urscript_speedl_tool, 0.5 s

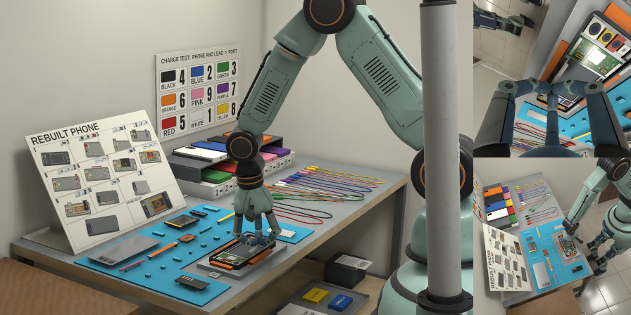R 60 581 1379, 15 99 8, -81 8 58, 3, tips 0 -11 133, 7 5 133, -7 5 133. Base. Camera 614, 0 26 96, 100 -1 0

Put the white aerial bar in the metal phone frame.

speedl(in_tool([0.002, 0.002, 0.012, -0.25, -0.01, 0.01]), a=5)
rq_move(255)
set_thumb([0.000, 0.000, 0.000])
set_index([0.000, 0.000, 0.000])
set_middle([0.000, 0.000, 0.000])
set_base([0.000, 0.000, 0.000])
